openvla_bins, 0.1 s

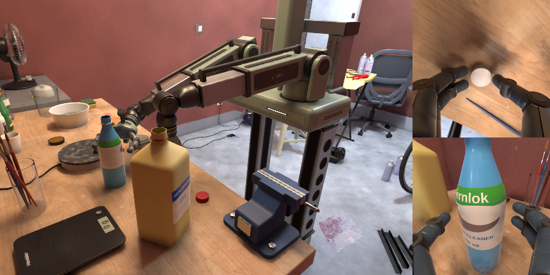R -293 35 864, -7 52 -85, -100 -4 6, 92, tips 0 -56 146, 12 54 147, -12 54 147. L -122 123 904, -2 90 43, -95 -15 28, 34, tips 0 25 144, 12 -26 146, -12 -26 146. Camera 529, 1 -90 -43

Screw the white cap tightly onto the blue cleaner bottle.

128 129 126 128 128 128 176 128 126 128 128 131 128 128 131 128 128 130 129 128 128 128 91 128 128 128 128 128 128 128 128 128
